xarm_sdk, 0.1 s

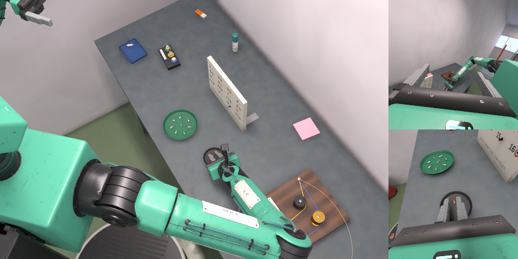R 433 -349 36, 59 53 -61, 67 -74 -1, 15. L 518 79 618, -14 -99 -7, -99 14 8, 110. Camera -150 -556 1353, 45 20 -87, 26 -96 -9
right.set_servo_cartesian([433.0, -348.8, 36.3, -179.4, -52.6, 41.5])
right.set_gripper_position(119)
left.set_servo_cartesian([518.1, 79.4, 618.2, 131.8, -83.9, -49.8])
left.set_gripper_position(850)

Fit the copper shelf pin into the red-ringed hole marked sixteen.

right.set_servo_cartesian([437.2, -345.0, 26.4, -179.4, -52.5, 41.5])
left.set_servo_cartesian([518.0, 79.4, 618.3, 131.8, -83.9, -49.8])
